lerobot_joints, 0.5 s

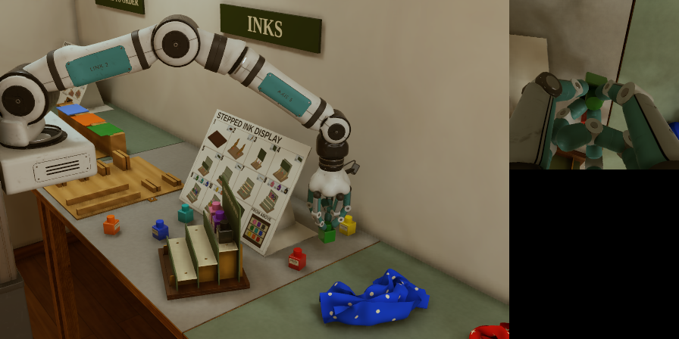R joints 32 65 60 0 55 103, 646 -366 951, 0 0 -100, -71 -70 0, 24, tips 0 -25 146, 16 -5 148, -12 -17 93, -9 12 148, -15 -6 147. Torso joints 823. Base. Camera -229 -1285 1617, 53 75 -38, 82 -58 0
{"j1.pos": 32.1, "j2.pos": 64.7, "j3.pos": 60.4, "j4.pos": 0.2, "j5.pos": 54.9, "j6.pos": 103.3, "grip.pos": 15, "thumb_x.pos": 0.0, "thumb_y.pos": -24.5, "thumb_z.pos": 146.5, "index_x.pos": 15.6, "index_y.pos": -4.8, "index_z.pos": 147.6, "middle_x.pos": -12.1, "middle_y.pos": -17.0, "middle_z.pos": 93.1, "ring_x.pos": -9.0, "ring_y.pos": 12.1, "ring_z.pos": 148.0, "little_x.pos": -15.5, "little_y.pos": -5.7, "little_z.pos": 147.0, "t1.pos": 822.7, "forward.pos": 0.0, "left.pos": 0.0, "turn_left.pos": 0.0}

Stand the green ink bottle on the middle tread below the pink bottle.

{"j1.pos": 34.0, "j2.pos": 59.4, "j3.pos": 67.5, "j4.pos": 0.2, "j5.pos": 53.2, "j6.pos": 101.4, "grip.pos": 6, "thumb_x.pos": 0.0, "thumb_y.pos": -24.9, "thumb_z.pos": 146.3, "index_x.pos": 3.4, "index_y.pos": 0.7, "index_z.pos": 140.8, "middle_x.pos": -11.9, "middle_y.pos": -16.7, "middle_z.pos": 92.8, "ring_x.pos": -2.5, "ring_y.pos": 4.6, "ring_z.pos": 143.1, "little_x.pos": -9.3, "little_y.pos": -3.5, "little_z.pos": 144.1, "t1.pos": 822.8, "forward.pos": -0.1, "left.pos": 0.2, "turn_left.pos": 0.0}
